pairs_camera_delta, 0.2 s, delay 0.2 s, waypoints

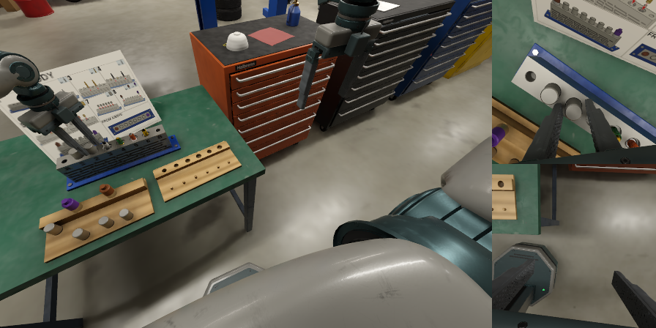R 211 -183 504, 0 60 80, 92 -31 23, 128. L -529 -58 620, 0 59 80, 30 -77 57, 38. Base. Camera 583, 0 -59 -80

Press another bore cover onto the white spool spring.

R: position x=+0 y=+0 z=+0 rotation rx=+0.1 ry=+0.0 rz=+0.0 | L: position x=+7 y=-9 z=-35 rotation rx=-0.1 ry=+0.5 rz=+0.6 | base forward=+0 left=+0 turn_left=+0.0
